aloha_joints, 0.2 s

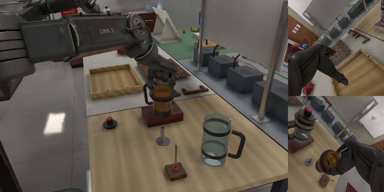R joints 119 55 -118 106 79 -53 45, 566 -230 1038, -1 0 -100, 98 18 0, 35, tips 13 6 104, 12 70 105, 5 38 53, -9 34 48, -18 34 44. L joints 136 83 -121 121 79 -71 40, 468 347 1083, 0 0 -100, -100 0 0, 81, tips 13 10 103, 18 -89 104, 3 -90 105, -11 -90 102, -24 -88 86. Torso joints 708. Base. Camera 391 -799 1328, 18 87 -47, 97 -23 -5
[2.376, 1.443, -2.111, 2.110, 1.384, -1.234, 0.693, 1.00, 0.013, 0.010, 0.103, 0.018, -0.089, 0.104, 0.003, -0.090, 0.105, -0.011, -0.090, 0.102, -0.024, -0.088, 0.086, 2.071, 0.965, -2.066, 1.848, 1.377, -0.925, 0.792, 0.44, 0.013, 0.006, 0.104, 0.012, 0.070, 0.105, 0.005, 0.038, 0.053, -0.009, 0.034, 0.048, -0.018, 0.034, 0.044, 0.708, 0.000, 0.000, 0.000]

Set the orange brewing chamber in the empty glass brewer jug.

[2.376, 1.443, -2.111, 2.109, 1.385, -1.234, 0.693, 1.00, 0.013, 0.010, 0.103, 0.018, -0.089, 0.104, 0.003, -0.090, 0.105, -0.011, -0.090, 0.102, -0.024, -0.088, 0.086, 2.074, 0.872, -2.046, 1.596, 1.468, -0.968, 0.729, 0.25, 0.014, 0.019, 0.103, 0.013, 0.057, 0.104, 0.005, 0.038, 0.053, -0.009, 0.034, 0.048, -0.017, 0.034, 0.043, 0.708, 0.000, 0.000, 0.000]
